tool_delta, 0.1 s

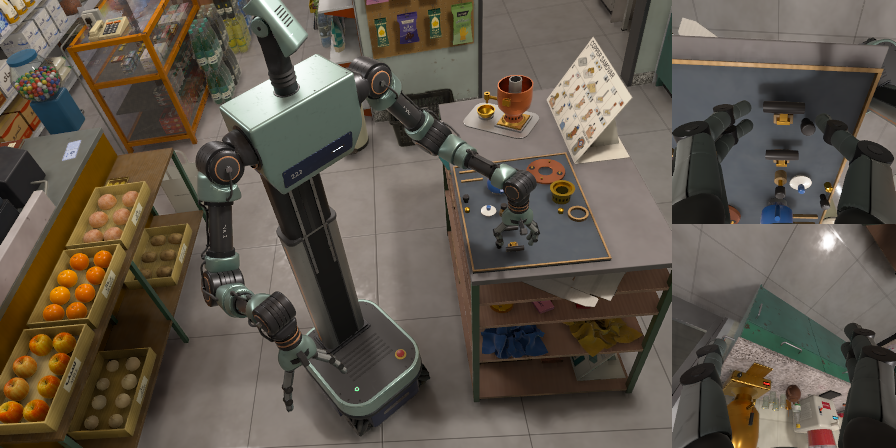R -266 1126 598, 17 96 -24, 81 0 59, 126, tips 0 -75 146, 12 74 147, -12 74 147. L 320 1328 1135, 0 100 0, -100 0 4, 71, tips 0 44 145, 12 -44 147, -12 -43 146. Base. Camera 2268, -14 70 70, 98 19 0

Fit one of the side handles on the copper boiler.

R500500500t500500500i500500500m500500500 L500501518500500498501t500500500i500500500m500500500 B500500500
